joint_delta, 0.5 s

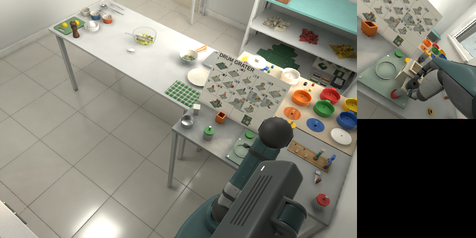R joints 80 22 136 -15 3, 151 -438 1000, 3 0 -100, 12 -99 1, 20, tips 15 23 125, 15 71 125, 7 44 63. Torso joints 734. Base. Camera -20 417 2150, 41 -47 -78, -69 -72 7

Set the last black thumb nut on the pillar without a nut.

R496501494508468501t501500499i500501500m500500500 B500500500
